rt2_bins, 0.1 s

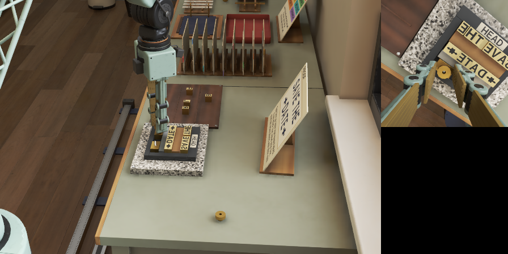R 593 -312 69, 0 0 -100, -84 -54 0, 34. Base. Camera -830 -664 923, 84 15 -51, 17 -99 -2

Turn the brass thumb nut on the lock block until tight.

0 128 128 128 128 129 160 206 128 128 128
